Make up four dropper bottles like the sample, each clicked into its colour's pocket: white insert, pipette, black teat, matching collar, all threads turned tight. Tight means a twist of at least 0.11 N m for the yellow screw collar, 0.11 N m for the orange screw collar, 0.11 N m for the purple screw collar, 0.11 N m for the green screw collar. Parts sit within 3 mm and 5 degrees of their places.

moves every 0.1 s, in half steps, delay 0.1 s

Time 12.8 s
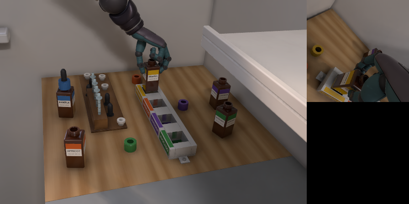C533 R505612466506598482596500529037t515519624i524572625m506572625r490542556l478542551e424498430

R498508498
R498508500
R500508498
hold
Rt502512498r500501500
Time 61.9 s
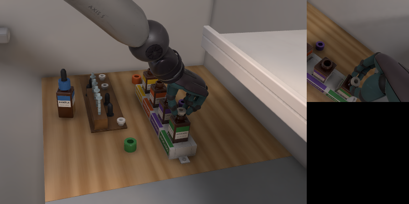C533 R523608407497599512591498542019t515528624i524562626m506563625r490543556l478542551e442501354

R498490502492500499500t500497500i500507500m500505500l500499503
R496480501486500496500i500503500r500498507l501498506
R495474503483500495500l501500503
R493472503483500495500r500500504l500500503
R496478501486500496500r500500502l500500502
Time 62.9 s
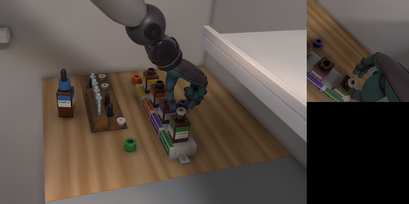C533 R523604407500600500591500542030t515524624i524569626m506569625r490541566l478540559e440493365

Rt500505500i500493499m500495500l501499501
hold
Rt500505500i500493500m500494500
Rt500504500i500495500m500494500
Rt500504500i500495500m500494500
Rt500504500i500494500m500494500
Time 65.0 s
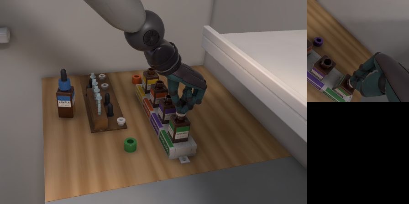C533 R523607407501600500591499542000t515542624i524549625m506549625r490541561l479540555e441495366

R496514499m499495497l500500498
R496498499r500501497l500501498
R496476499l500501498
R498462500t501510496i499497498m499497498l500500499
R498454500t501499499i501507501m500505500r500499502l500500502
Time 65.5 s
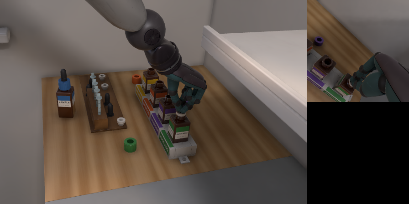C533 R523606407500600500591500542000t515542624i523549625m506549625r490541558l479540552e441494366

R496464499t500488501i501514501m500515501r500499504l500499503
R496480499t500484501i501517501m500515500r500499508l500499507
Rt500486501i500514499m500513501
Rr499501503
Rr499500502
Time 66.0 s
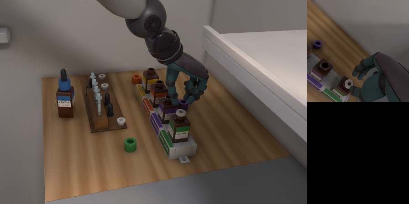C533 R523601407500600500591500542023t515528624i524565626m506565625r491540565l478539559e438491365

hold
R496498499r500500501
R487496506
R475494514
R451488529
R428484543
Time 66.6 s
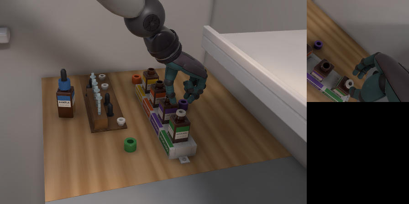C533 R522600408500600500591500542026t515526624i524567626m506567626r490540566l478539559e437490366

R404480558
R390478568
R381476572
R379474574
R379474574
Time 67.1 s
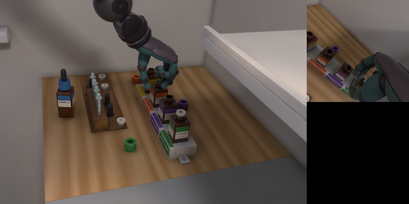C533 R504597419500600500591500542026t515526624i524567626m506567626r490540566l478539559e427480379

R379474572
R381476572
R381482572
R385500571
R392522566
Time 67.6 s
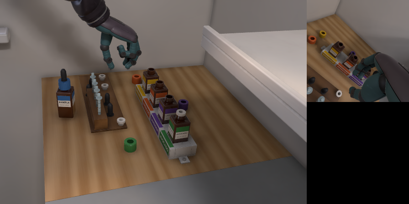C533 R481592434500600500591500542026t515526624i524567626m506567626r490540566l478539559e409471397

R415552551
R440576535e484536603
R467576519e507542586
R482562509e516538565
R493538503
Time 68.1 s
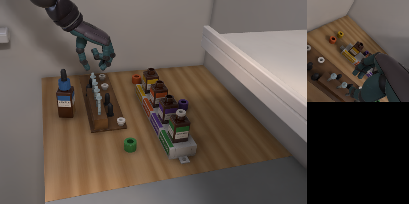C533 R465602445500600500591500542026t515526624i524567626m506567626r490540566l478539559e400474416

hold
hold
R498502498
hold
hold
R500504498
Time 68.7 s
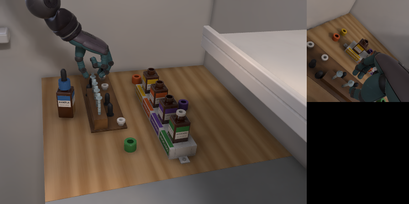C533 R464607445500600500591500542026t515526624i524567626m506567626r490540566l478539559e402477421

R500512498
R502524498
R502532498t500505500i500494500m500494500
R500532498
R500526498i500494500m500494500
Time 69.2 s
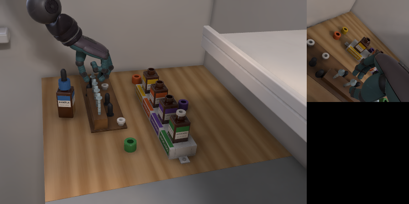C533 R464611445500600500591500542021t515528624i524564626m506564626r490540566l478539559e404479423

R498516498t500504500i500494500m500494500
Rt500504500i500494500m500494500
Ri500494499m500494499
Rt500501499i500498499m500498499
Rt500506498i499498499m500498498r500500498l501500499
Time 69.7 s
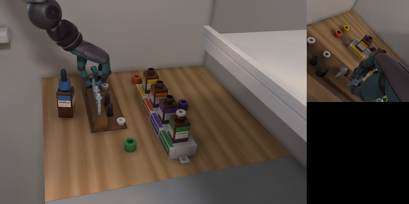C533 R464614445500600500591500542011t515531625i524557626m506557626r490540566l478539559e406481426

R500500498r500500497l501500497
Rm500498499
Ri499497499r500500497
Rr500500497l500501498
hold
hold
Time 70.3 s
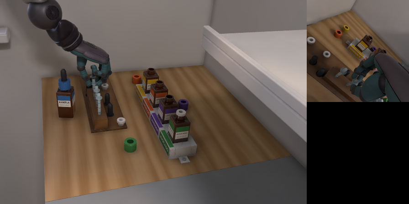C533 R465614445500600500591500542010t515532624i524557625m506557625r490540562l479539556e406482426

Ri500497499m500497499r500501499l500500499
hold
R501502496
hold
hold
R500500498
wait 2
R500488498
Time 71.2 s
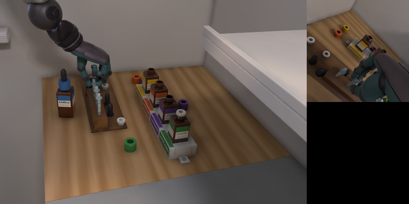C533 R465614445500600500591500542010t515532624i524557625m506557625r490541560l478540554e406482426

R500476498
R500460498
R498448498
R498440498
R501434496
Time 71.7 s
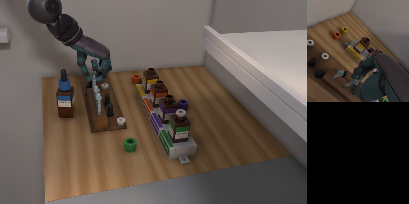C533 R465609445500600500591500542010t515532624i524557625m506557625r490541560l478540554e403478422

R509418491
R521402485
R543394472
R565396458
R588414443t501506498r500501499e525480391
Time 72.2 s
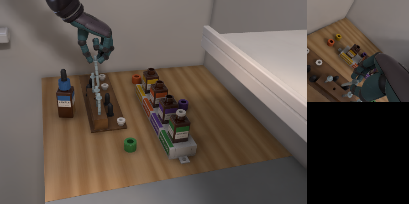C533 R467593444500600500591500542010t515532624i524557625m506557625r490541560l478540554e397469407

R602432433500500502500e541494405
R609448428e553504419
R615456425e558512426
R618460421e561518433
R620460420e560522439
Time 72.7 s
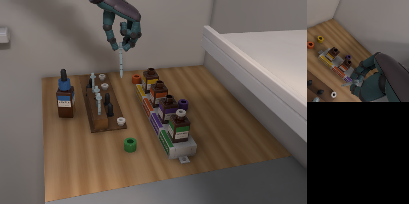C533 R487579431499600499591501542010t516532624i524557625m506557625r490542560l478540554e404468389

R618462420500500500500e561526445
R618464421e563530449
R615482423500500502500
R613504427
R591542439
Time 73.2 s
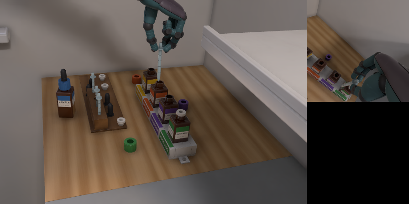C533 R511572416498600499591502542010t516532624i524557625m506557625r490542560l478540554e417473377

R566570456
R534576475
R514562486
R503536494
hold
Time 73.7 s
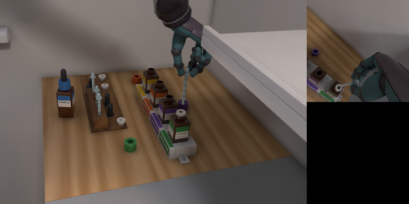C533 R524583407497600499591503542010t516532624i524557625m506557625r490542560l478540554e430483372

hold
hold
R496500501
hold
R498500500498500502500
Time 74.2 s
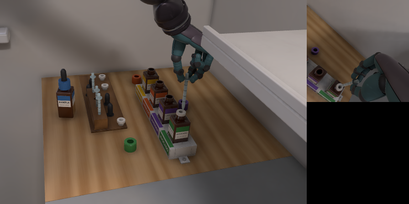C533 R524586407498600499591502542010t516532624i524557625m506557625r490542560l478540554e431483372

R498502500497500504500
R498504500497500504500
R496508499
R498508500
R498512500
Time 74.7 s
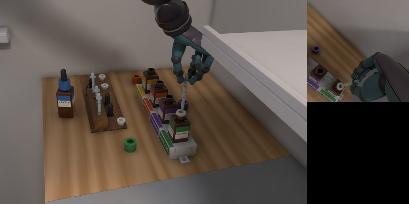C533 R524587407496600498591505542010t516532624i524557625m506557625r490542560l478540554e432484373

R498516500
R496518499
R496516499
R496510499
hold
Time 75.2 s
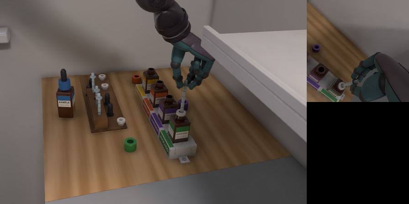C533 R524590407496600498591505542010t516532624i524557625m506557625r490542560l478540554e434485373

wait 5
R496496499
hold
hold
R496498499
hold
hold
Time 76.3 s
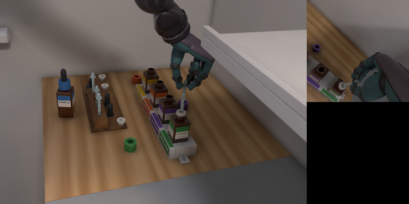C533 R524590407496600498591505542010t516532624i524557625m506557625r490542560l478540554e434485373

R496506499
R496518499
R496538499
R498556500
R498568500
R496570499
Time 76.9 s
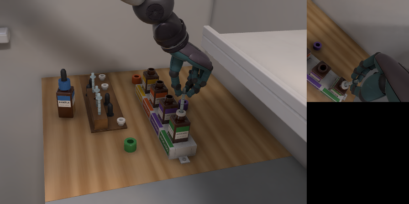C533 R524597407496600498591505542010t516532624i524557625m506557625r490542560l478540554e436487373

R496558497
R496542497
R496524497t501505499
hold
hold
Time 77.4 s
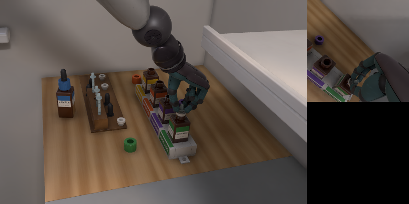C533 R524607407496600498591505542010t516532624i524557625m506557625r490542560l478540554e441493373

hold
Rt500503500i500499500m500499500
R496498499t499500500i500499500m500500501
Rt500498500i500502500m500502500
R498496500t500496500i500504500m500505500
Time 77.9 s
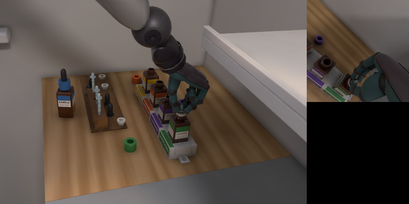C533 R524607407496600498591505542011t516531624i524557626m506557625r490542560l478540554e441493373

R498486500t500493500i501511500m500511500r500499502l500500501
R498470502t500495500i500509500m500512500r500498503l500499502
R491440505500496502500t500499500m500506500r500498503l501499503
R482418509500488502500t500503500i499500500m500499500r500499503l501499503
R467414519501476504500m500497500
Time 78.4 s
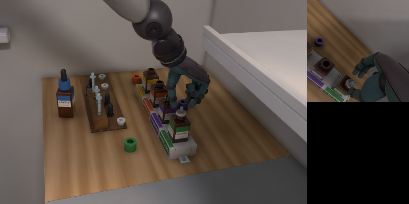C533 R523602407495600498590505543027t516525624i524567625m506568625r490540563l479539557e439491373

R451430529503466507500t499502500r500500502l500500502
R441458537505458509500r500500502
R437482541505454509500
R435502542505452509500r500501501
R433514542505452509500
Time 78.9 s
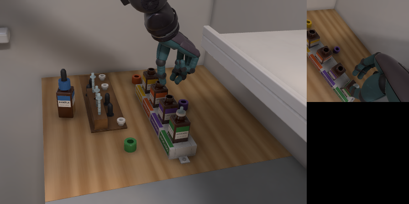C533 R514591414491600498576508564023t515528624i524566626m506566625r490540566l479539559e433486366

R435520542507452509500
R435522542508452511500
R435522542508452511500
R433524542509452509500
R433524542509452509500
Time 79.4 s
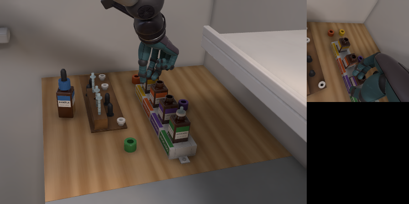C533 R501595423485599498550509586023t515528624i524566626m506566625r490540566l479539559e436491358

R433526542509452509500
R435528542511452510500
R435536542511452510500
R435552542511452510500
R437570541511454510500
